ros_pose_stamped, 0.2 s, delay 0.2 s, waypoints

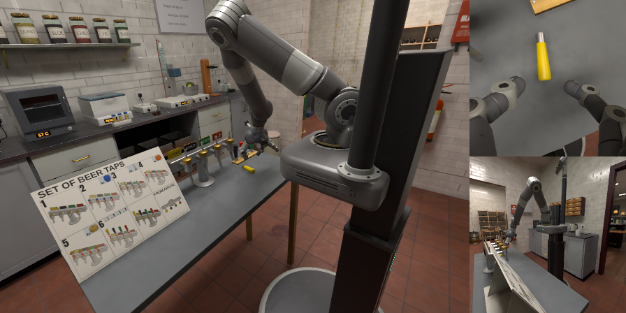R 503 -116 922, 35 -20 -92, -35 -93 7, 50, tips 0 -42 176, 30 125 157, 0 32 178, -30 125 157. Base. Camera -190 668 1392, 66 -62 -42, -70 -71 -6
pose: {position: {x: 0.5032, y: -0.1159, z: 0.9218}, orientation: {x: 0.964, y: -0.169, z: 0.194, w: 0.068}}
gripper: {position: 0.0501}
thumb: {thumb_x: 0.0000, thumb_y: -0.0416, thumb_z: 0.1765}
index: {index_x: 0.0303, index_y: 0.1248, index_z: 0.1568}
middle: {middle_x: 0.0000, middle_y: 0.0318, middle_z: 0.1783}
ring: {ring_x: -0.0303, ring_y: 0.1246, ring_z: 0.1566}
base: {forward: 0.0000, left: 0.0000, turn_left: 0.000}

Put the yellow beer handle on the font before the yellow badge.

pose: {position: {x: 0.5123, y: -0.1181, z: 0.8898}, orientation: {x: 0.964, y: -0.148, z: 0.209, w: 0.067}}
gripper: {position: 0.0451}
thumb: {thumb_x: 0.0000, thumb_y: -0.0386, thumb_z: 0.1755}
index: {index_x: 0.0303, index_y: 0.1218, index_z: 0.1588}
middle: {middle_x: 0.0000, middle_y: 0.0258, middle_z: 0.1773}
ring: {ring_x: -0.0303, ring_y: 0.1226, ring_z: 0.1586}
